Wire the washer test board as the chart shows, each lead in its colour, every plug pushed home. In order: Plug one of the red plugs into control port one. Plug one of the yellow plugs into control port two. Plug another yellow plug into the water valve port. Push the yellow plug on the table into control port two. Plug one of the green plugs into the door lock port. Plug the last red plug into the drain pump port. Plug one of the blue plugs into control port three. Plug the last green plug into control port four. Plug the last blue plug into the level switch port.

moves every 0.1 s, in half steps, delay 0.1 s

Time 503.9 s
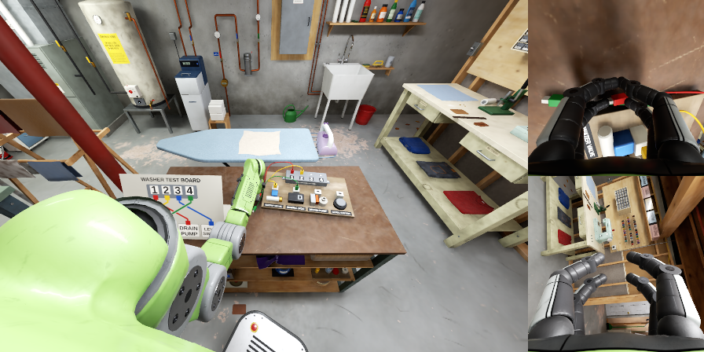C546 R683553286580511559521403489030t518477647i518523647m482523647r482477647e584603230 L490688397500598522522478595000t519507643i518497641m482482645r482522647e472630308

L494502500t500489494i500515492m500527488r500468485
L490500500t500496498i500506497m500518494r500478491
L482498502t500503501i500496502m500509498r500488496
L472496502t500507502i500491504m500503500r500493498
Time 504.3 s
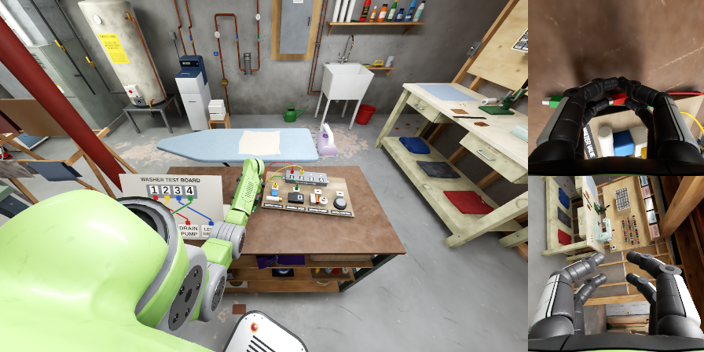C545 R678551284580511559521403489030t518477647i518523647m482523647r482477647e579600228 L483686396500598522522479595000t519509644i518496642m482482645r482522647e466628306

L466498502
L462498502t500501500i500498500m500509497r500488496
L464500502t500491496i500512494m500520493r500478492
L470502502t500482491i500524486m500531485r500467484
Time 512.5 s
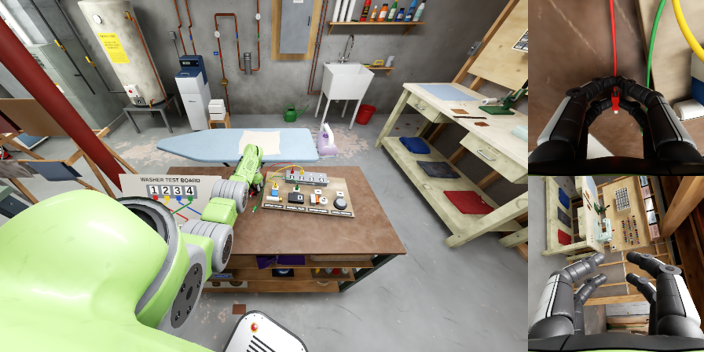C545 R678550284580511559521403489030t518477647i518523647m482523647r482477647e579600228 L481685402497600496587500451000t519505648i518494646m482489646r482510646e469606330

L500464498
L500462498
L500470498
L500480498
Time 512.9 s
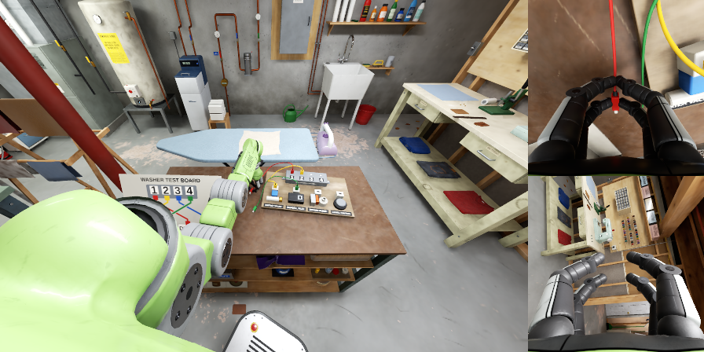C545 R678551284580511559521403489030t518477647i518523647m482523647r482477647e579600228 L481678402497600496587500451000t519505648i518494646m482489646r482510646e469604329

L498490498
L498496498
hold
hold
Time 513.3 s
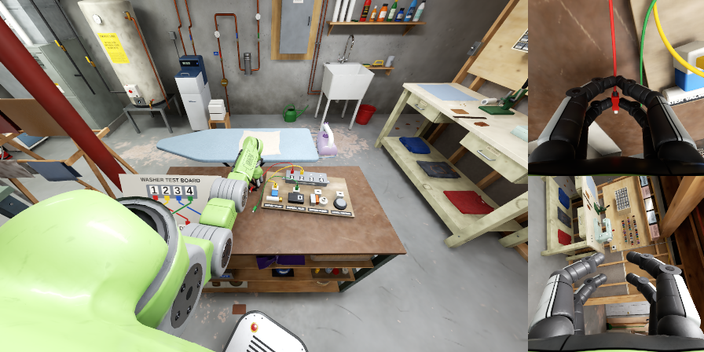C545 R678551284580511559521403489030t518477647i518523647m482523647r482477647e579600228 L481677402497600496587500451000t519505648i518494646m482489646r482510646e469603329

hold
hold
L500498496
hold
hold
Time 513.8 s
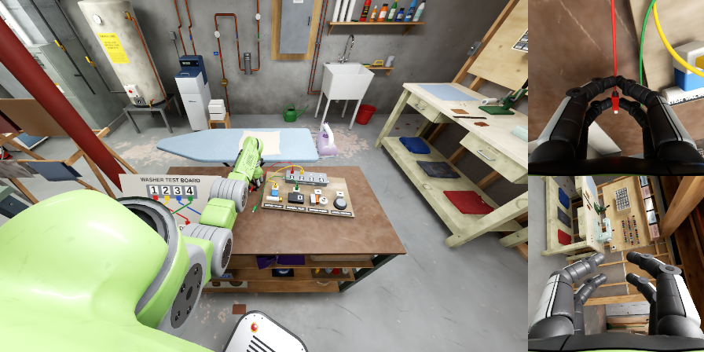C545 R678551284580511559521403489030t518477647i518523647m482523647r482477647e579600228 L481677402497600496587500451000t519505648i518494646m482489646r482510646e469603329

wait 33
L498478498
L498458498
L500438496
L500424496500498500500
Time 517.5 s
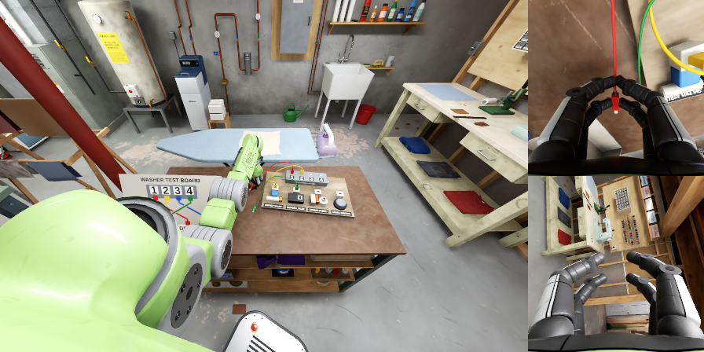C545 R678551284580511559521403489030t518477647i518523647m482523647r482477647e579600228 L481672402497600496587500451000t519505648i518494646m482489646r482510646e469601328

L500408500504486506500
L502402500506472512500
L506398504510458516500
L508400506514448520500
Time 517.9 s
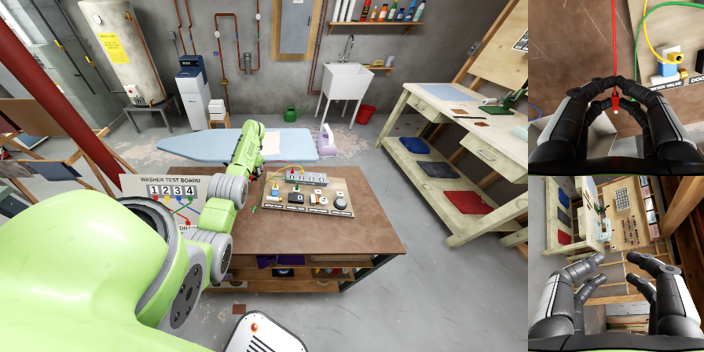C545 R678550284580511559521403489030t518477647i518523647m482523647r482477647e579600228 L481652402492600500593507464000t519505648i518494646m482489646r482510646e471593327

L510402506514444522500
L510404504514442524500
L510402504514442524500
L510402504516444522500
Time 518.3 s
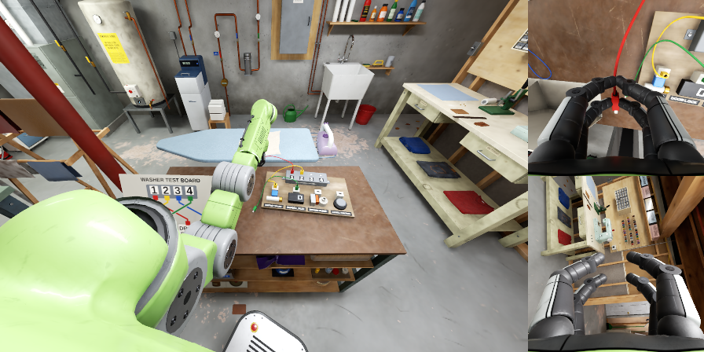C545 R678551284580511559521403489030t518477647i518523647m482523647r482477647e579600228 L483631404475597504597525507000t519505648i518494646m482489646r482510646e477581329

L510410504514452520500
L510422502510464514500
L506440500506478510500
L504458500502488506500
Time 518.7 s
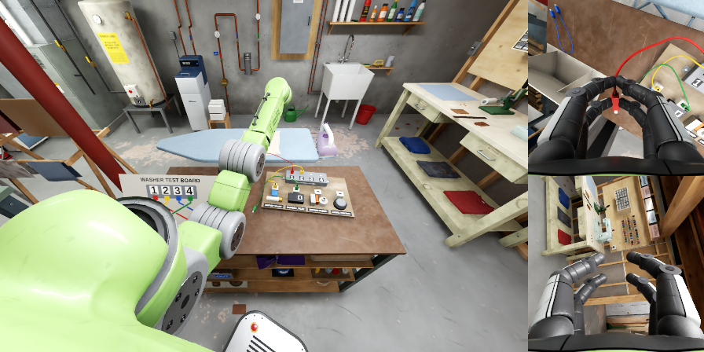C545 R678551284580511559521403489030t518477647i518523647m482523647r482477647e578600228 L485611405461592502585535540000t519505648i518494646m482489646r482510646e483567332

L500478498500494502500
L498492498
hold
hold
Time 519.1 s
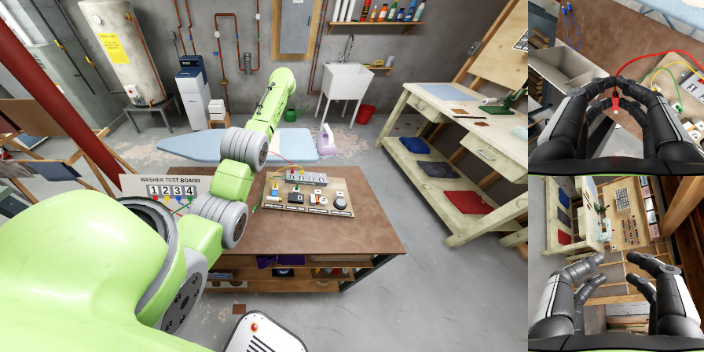C545 R678551284580511559521403489030t518477647i518523647m482523647r482477647e578600228 L486609405460592501583535543000t519505648i518494646m482489646r482510646e483564333

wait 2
B501499501
B502495502
B504489505
B507483507
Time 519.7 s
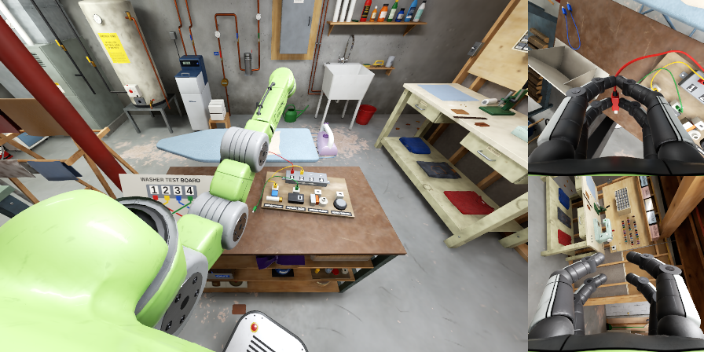C545 R678550284580510559521403489030t518477647i518523647m482523647r482477647e581600228 L486609405461592501583535543000t519505648i518494646m482489646r482510646e485564333

B510478510
B513473512
B515468515
B517463517
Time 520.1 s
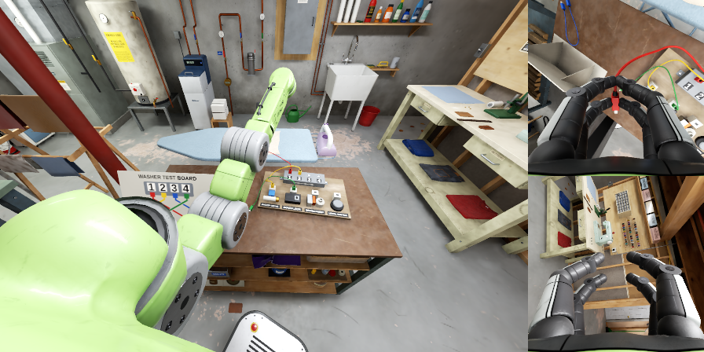C546 R687553285579511560521403489030t518477647i518523647m482523647r482477647e588603228 L493611405460592501583535543000t519505648i518494646m482489646r482510646e492567332

B519459519
B521455521
B523451523
B525447524
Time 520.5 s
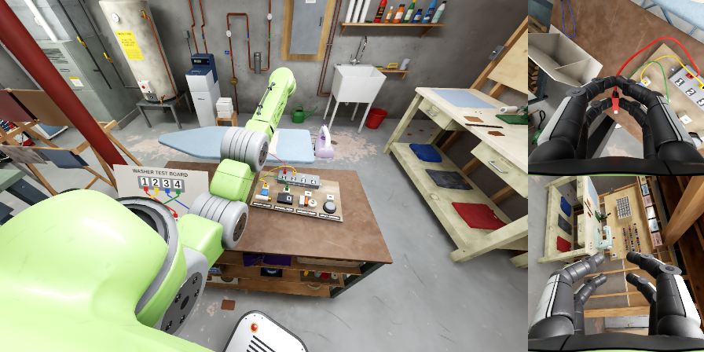C546 R686554293578511561522403489030t518477647i518523647m482523647r482477647e591604235 L490613410460592500582535545000t519505648i518494646m482489646r482510646e493568337

B527444525
B528442526
B529440528
B530438529
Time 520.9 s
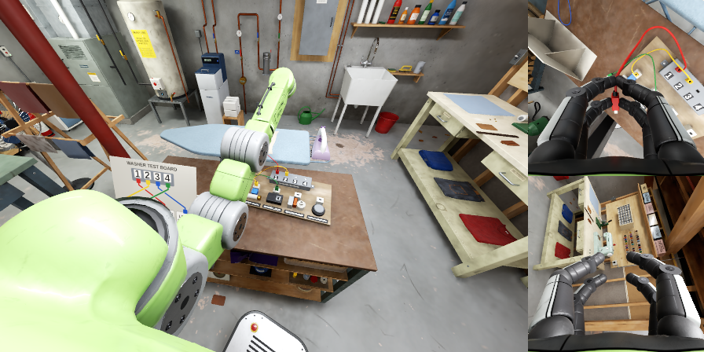C546 R689552291579511561522403489030t518477647i518523647m482523647r482477647e595602234 L495611409460592501582535544000t519505648i518494646m482489646r482510646e496566336

B530437529
B530436529
B530436530
B530436530
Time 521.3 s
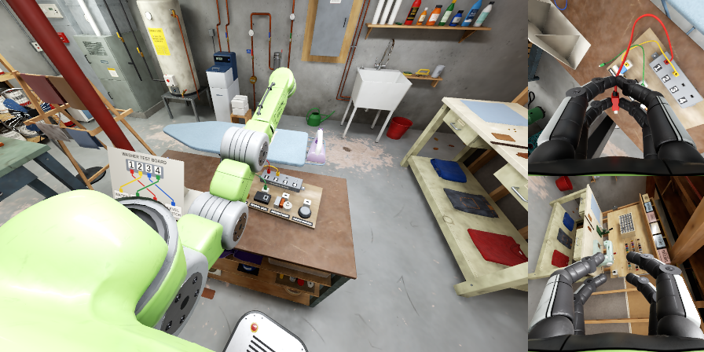C545 R693550293577511563522403490030t518477647i518523647m482523647r482477647e596600233 L495608407460592500581535546000t519505648i518494646m482489646r482510646e496564335

B530436529
B530438528
B529440528
B528442527
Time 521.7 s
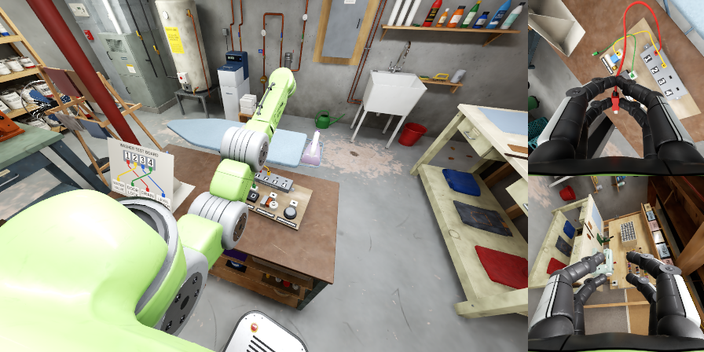C546 R692549292578511562522403489030t518477647i518523647m482523647r482477647e594598233 L495607407460592500582536546000t519505648i518494646m482489646r482510646e495562335

B526444526
B525448524
B523452522
B521455520
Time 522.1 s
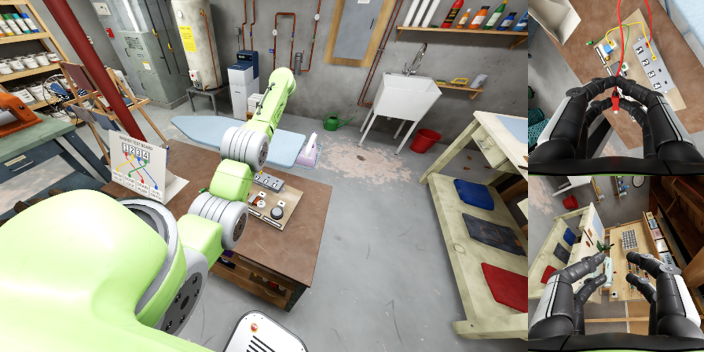C546 R687551287579511560522403489030t518477647i518523647m482523647r482477647e590601231 L493609407460592501583535544000t519505648i518494646m482489646r482510646e493564335

B519459519
B517464517
B514469514
B512473512
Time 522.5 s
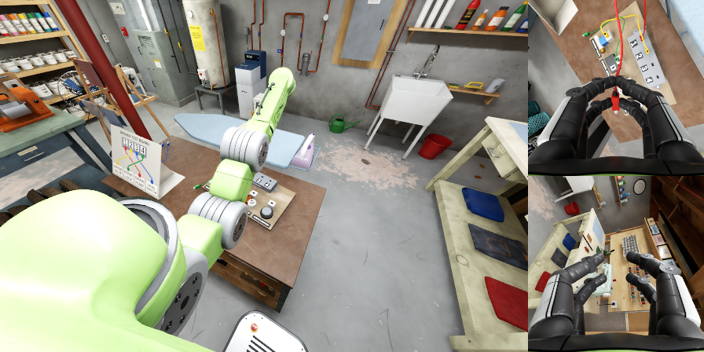C546 R686552286579511560522403489030t518477647i518523647m482523647r482477647e586601230 L493610407460592501583536543000t519505648i518494646m482489646r482510646e490565334

B510479510
B507484507
B504490504
B502495502
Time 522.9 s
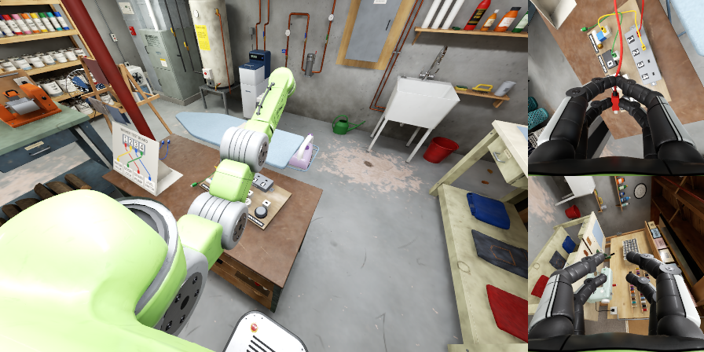C546 R684552286580511559522403489030t518477647i518523647m482523647r482477647e584601230 L491609408460592501583536543000t519505648i518494646m482489646r482510646e489565335

hold
hold
hold
hold
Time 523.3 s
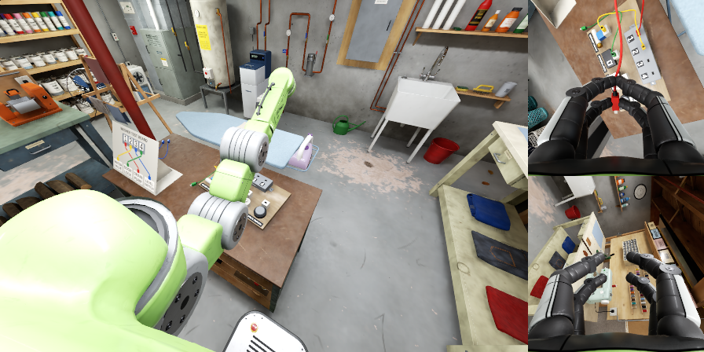C546 R682551286580511559521403489030t518477647i518523647m482523647r482477647e583601230 L490609408460592501583535543000t519505648i518494646m482489646r482510646e488565335

hold
hold
hold
hold
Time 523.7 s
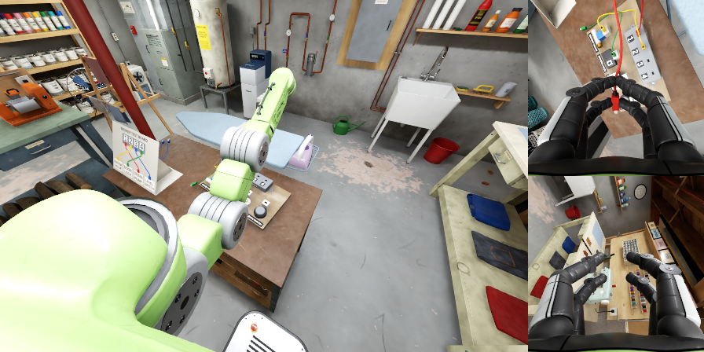C546 R683551286580511559522403489030t518477647i518523647m482523647r482477647e584601230 L491609408460592501583535543000t519505648i518494646m482489646r482510646e489565335

hold
L488514486506500504500
L480530474516498508500
L476542466524498514500
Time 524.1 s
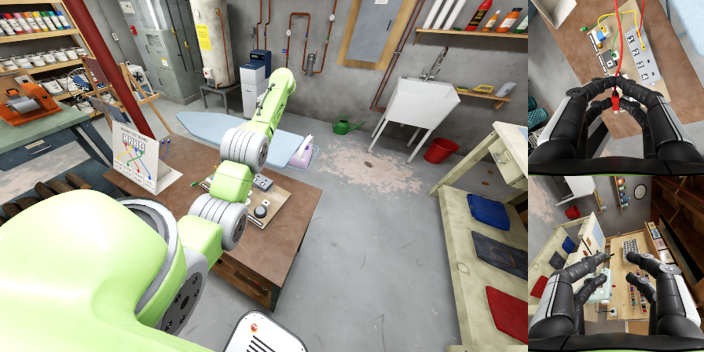C546 R683551286580511559521403489030t518477647i518523647m482523647r482477647e584601230 L490612406459591504583536544000t519505648i518494646m482489646r482510646e488571331

L474546464532498518500
L474556462540496524500
L474564464548494528500i500542467
L476570470554494532500
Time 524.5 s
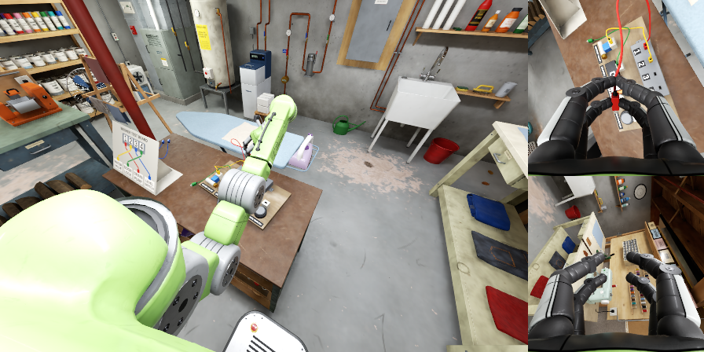C546 R683551286580511559521403489030t518477647i518523647m482523647r482477647e584601230 L484622400446580527577533555000t519504648i518494646m482489646r482510646e486596313

L482572474556494534500
L490578478556496534500
L496582484558496532500
L502590488558494532500
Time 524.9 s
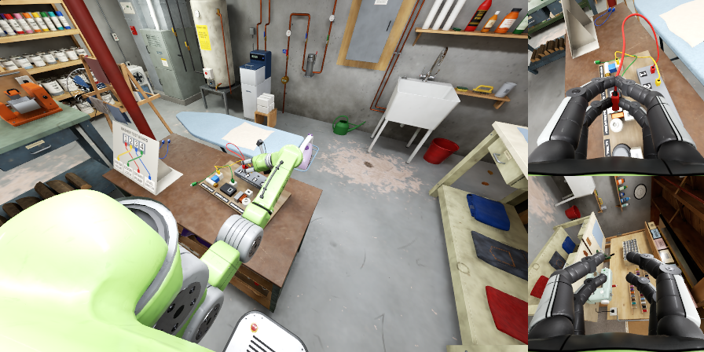C546 R683551286580511559521403489030t518477647i518523647m482523647r482477647e584601231 L481640396428544553566522572000t519503647i518494646m482489646r482510646e484619298

L506598492558494532500
L508598494548498528500
L506588496534500520500
L502570496520500510500
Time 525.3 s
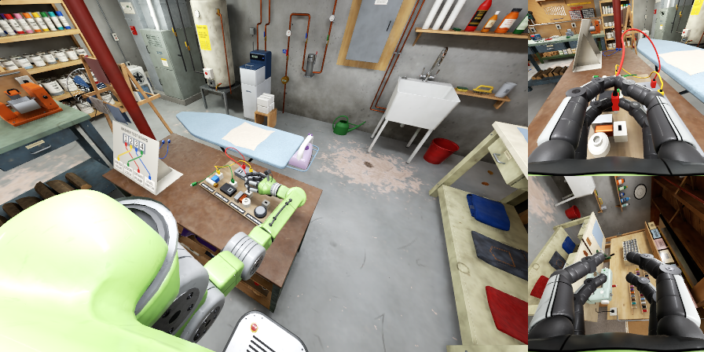C546 R683551286580511559521403489030t518477647i518523647m482523647r482477647e584601231 L482657395421511560561509579000t519503647i518494646m482489646r482510646e488629299

L498550496
L496530496
L496512498500502500500
Re502498502 L498502498e498512498
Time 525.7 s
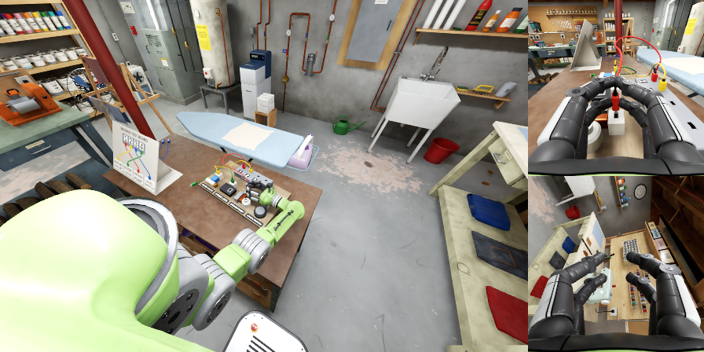C546 R683551286580511559521403489030t518477647i518523647m482523647r482477647e584601230 L482666394421504561561506579000t519503647i518494646m482489646r482510646e489630301

Le498512498
hold
hold
hold
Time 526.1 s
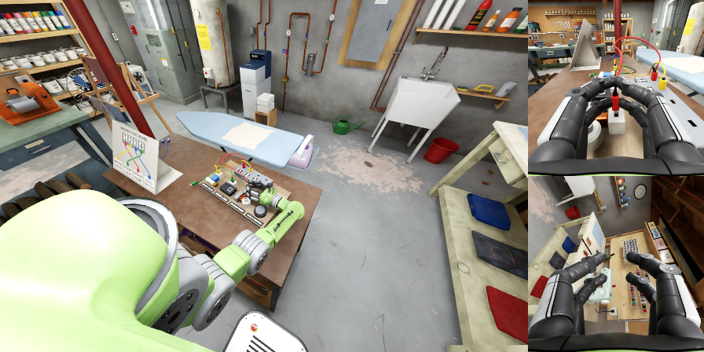C546 R683550286580511559521403489030t518477647i518523647m482523647r482477647e584600230 L482665394421504561561506579000t519503647i518494646m482489646r482510646e489630300

hold
L496500500
hold
hold
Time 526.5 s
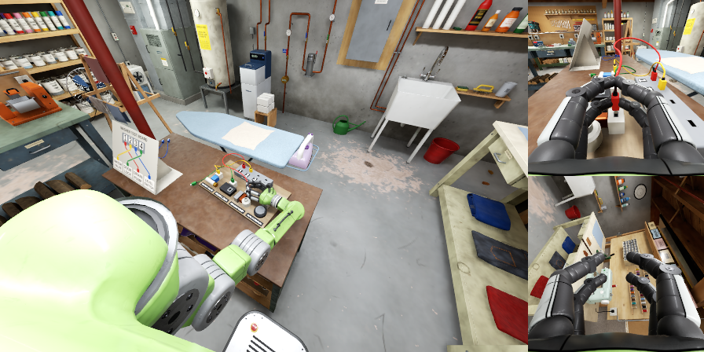C546 R683550286580511559521403489030t518477647i518523647m482523647r482477647e584600230 L482666394421504561561506579000t519503647i518494646m482489646r482510646e489630300

hold
hold
L496502500498496496500
L494504500498494494500
hold
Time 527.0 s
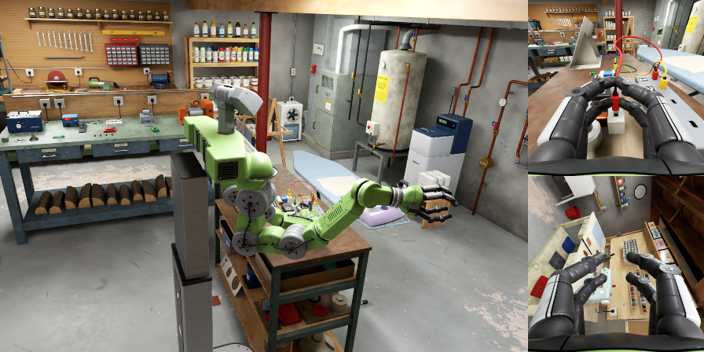C523 R647632510599511494509403477030t518477647i518523647m482523647r482477647e535681532 L562748723476507597597506523000t519503647i518494646m482489646r482510646e509711647

hold
hold
hold
L498504501
L498506501
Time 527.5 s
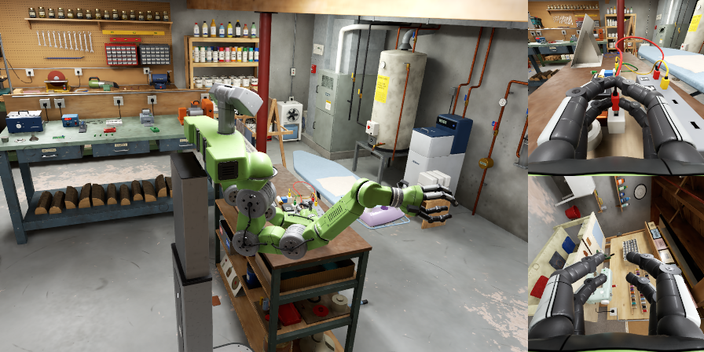C523 R647632510599511494509403477030t518477647i518523647m482523647r482477647e535681532 L562748723476507597597505524000t519503647i518494646m482489646r482510646e509711647

L496508501
L496510501
L497512500
L497516500
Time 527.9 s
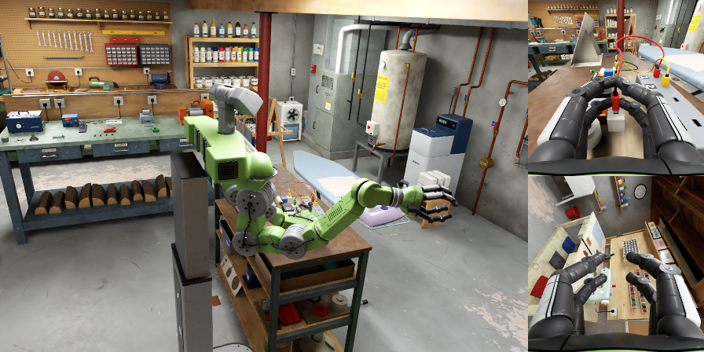C523 R647632510599511494509403477030t518477647i518523647m482523647r482477647e535681532 L562750723476507597597505523000t519503647i518494646m482489646r482510646e510711647

L497522500
L497526500
L496530501
L496526501r500460471
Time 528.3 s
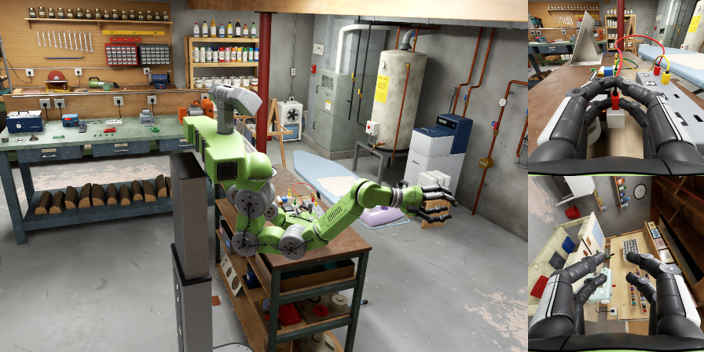C523 R647632510599511494509403477030t518477647i518523647m482523647r482477647e535681532 L563752723476506597597505524000t519503647i518494646m482488646r482509645e513710648

L494528500
L493526501
L494520502
L494514502
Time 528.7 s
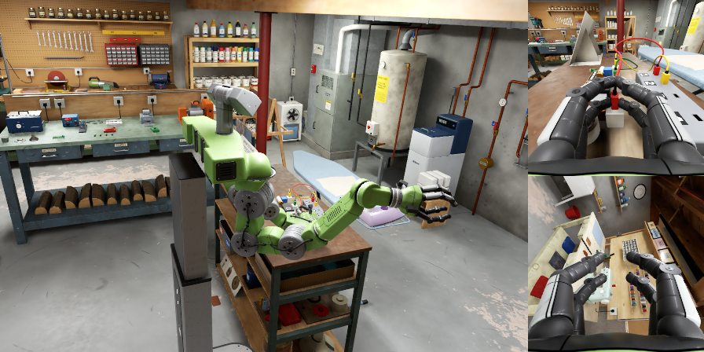C523 R646632510599511494509403477030t518477647i518523647m482523647r482477647e535681532 L563752723476505597597505523000t519503647i518494646m482488646r482509645e513710648

L494506502
L494502502
L496500501
hold
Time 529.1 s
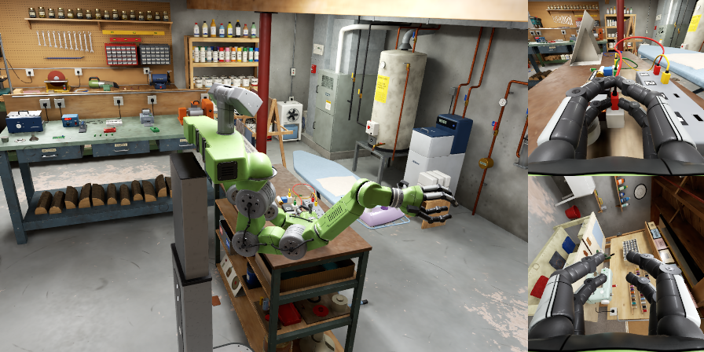C523 R647632510599511494509403477030t518477647i518523647m482523647r482477647e535681532 L563752723476507597597506523000t519503647i518494646m482488646r482509645e511711647

hold
L497498500
hold
hold
hold
